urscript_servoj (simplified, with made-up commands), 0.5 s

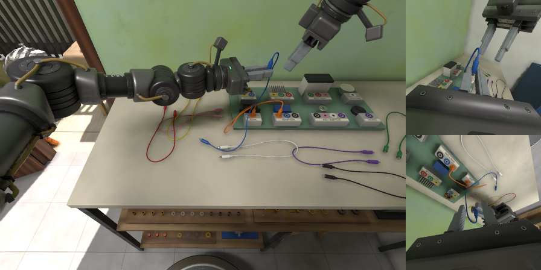R joints 129 35 -112 93 -68 32 92, 578 -222 287, 16 30 -94, -88 47 0, 36. L joints 87 12 -103 86 14 4 -92, 601 -174 244, 21 -98 0, -98 -21 0, 11. Torso joints 644. Base. Camera 127 0 535, 64 0 -77, 0 -100 0
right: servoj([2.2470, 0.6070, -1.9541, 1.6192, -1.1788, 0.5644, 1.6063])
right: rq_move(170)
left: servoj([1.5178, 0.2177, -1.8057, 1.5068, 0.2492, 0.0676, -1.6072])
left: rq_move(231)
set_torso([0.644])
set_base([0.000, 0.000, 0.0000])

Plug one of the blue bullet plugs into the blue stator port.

right: servoj([2.2335, 0.5484, -1.9983, 1.5092, -1.1759, 0.6502, 1.4046])
right: rq_move(189)
left: servoj([1.5164, 0.2197, -1.8053, 1.5031, 0.2499, 0.0736, -1.6060])
left: rq_move(254)
set_base([0.000, 0.000, 0.0001])
